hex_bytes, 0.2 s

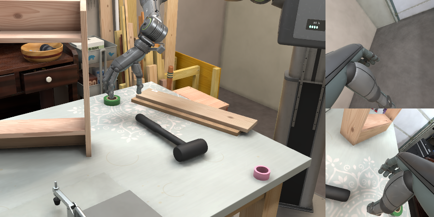R -112 576 1379, 0 100 0, -92 0 -39, 87, tips 17 3 148, 25 108 149, 4 108 149, -15 109 145, -32 107 130. L 962 452 812, 0 100 0, 26 0 97, 114, tips 18 13 147, 25 -124 148, 5 -124 149, -15 -125 145, -33 -123 122. Camera 675, 2 42 91, 100 -4 0

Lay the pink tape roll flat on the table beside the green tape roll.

A4073D7FA7FF7EF6F53D98008008008008008008008008008008008008008008007FE800800800800800000800800800800800800800800800800800800800800800
